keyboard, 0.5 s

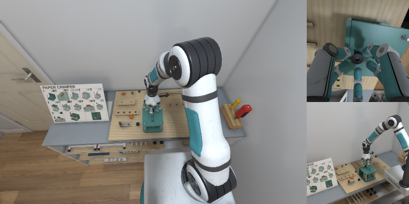R -6 747 490, 0 100 -7, -68 -5 -73, 37, tips 0 -26 146, 25 -8 146, 15 21 146, -15 21 146, -25 -9 146. Base. Camera 905, 0 81 59, 100 0 0

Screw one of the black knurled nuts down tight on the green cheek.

> f9 q31 j2
